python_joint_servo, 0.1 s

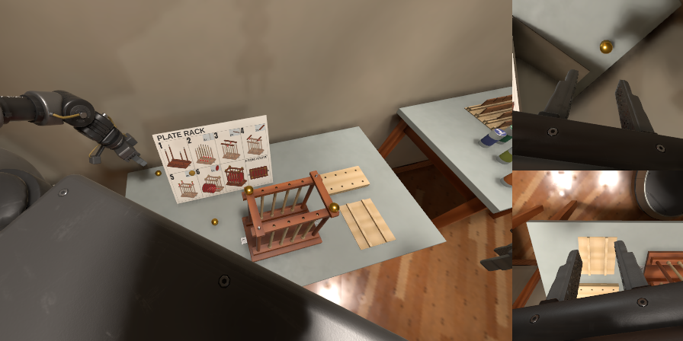R joints 120 58 -124 129 -74 7 104, 400 -378 1133, 0 0 -100, -80 60 0, 40. L joints 93 86 -130 90 -40 2 72, 361 644 943, 20 -5 -98, 37 93 3, 45. Torso joints 897. Base. Head 25 56. Camera 114 31 1581, 51 24 -83, 42 -91 0
right.servo_j([2.086, 1.011, -2.158, 2.257, -1.297, 0.118, 1.823])
right.gripper.move(0.040)
left.servo_j([1.615, 1.510, -2.271, 1.574, -0.705, 0.038, 1.261])
left.gripper.move(0.045)
torso.move(0.897)
base.move(0.000, 0.000, 0.000)
head.move(0.438, 0.979)

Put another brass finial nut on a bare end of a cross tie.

right.servo_j([2.090, 1.012, -2.156, 2.258, -1.300, 0.123, 1.824])
left.servo_j([1.372, 1.470, -2.213, 1.556, -0.456, -0.043, 1.652])
torso.move(0.895)
